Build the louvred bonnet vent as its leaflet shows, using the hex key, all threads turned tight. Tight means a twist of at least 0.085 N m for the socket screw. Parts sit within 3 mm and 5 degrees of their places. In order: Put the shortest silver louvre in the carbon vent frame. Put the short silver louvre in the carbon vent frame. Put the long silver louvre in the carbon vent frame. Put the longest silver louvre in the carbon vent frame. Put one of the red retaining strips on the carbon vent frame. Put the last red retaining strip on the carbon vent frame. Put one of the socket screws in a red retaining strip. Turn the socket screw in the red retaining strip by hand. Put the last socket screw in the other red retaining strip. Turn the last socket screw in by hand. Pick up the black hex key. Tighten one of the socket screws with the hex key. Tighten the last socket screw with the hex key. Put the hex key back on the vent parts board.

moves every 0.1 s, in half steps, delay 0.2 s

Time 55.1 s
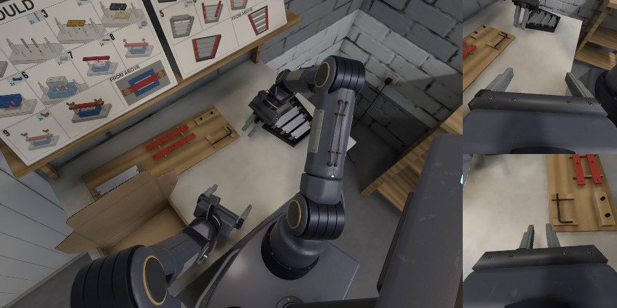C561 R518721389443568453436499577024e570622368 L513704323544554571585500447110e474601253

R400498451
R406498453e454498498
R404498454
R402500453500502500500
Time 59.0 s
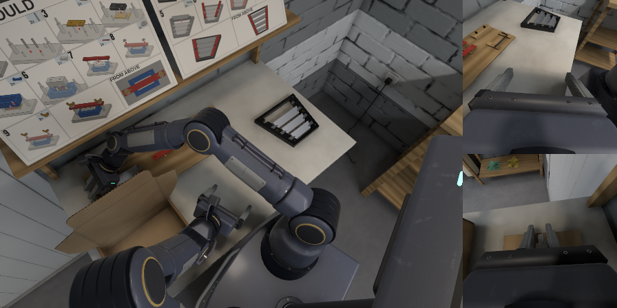C561 R395727331443570457440500580024e494645342 L513704323544554571585500447110e474601253

R502504501
hold
hold
hold
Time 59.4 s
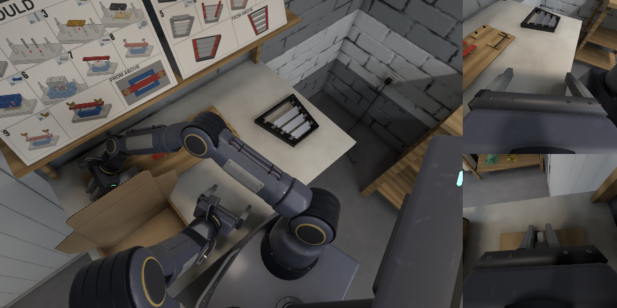C561 R395729331443570457439500580024e494646342 L513704323544554571585500447110e474601253

R501498498500500500476
hold
hold
hold
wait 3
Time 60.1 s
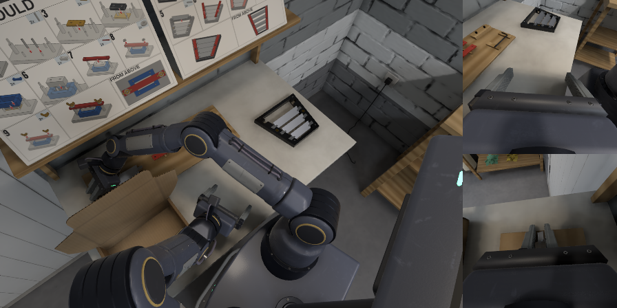C561 R395729331443570457440500580011e494646342 L513704323544554571585500447110e474601253

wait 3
R502494501
R504486499
R510476501
R523468501
R552472508502500501500
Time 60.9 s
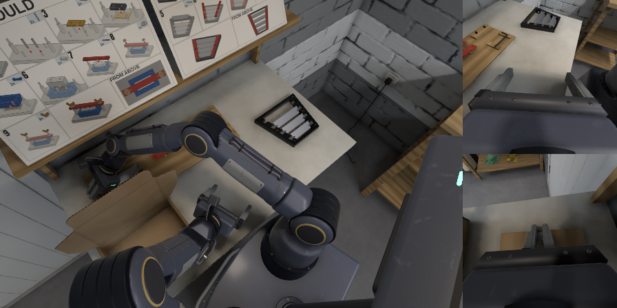C561 R396727331443570457440500580011e495644342 L513704323544554571585500447110e474601253

R579480515504498501500
R596490523504498501500
R603496527504498501500
R602498535503498503500e570464544
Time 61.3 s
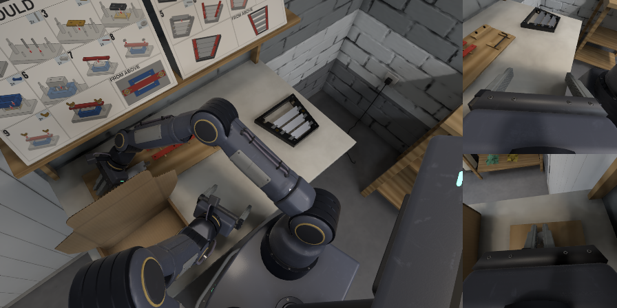C561 R408723334443571458439498579011e506633349 L513704323544554571585500447110e474601253

R602498544503498503500e572472542
R597498550
R595498552502498501500
R594496554503498503500
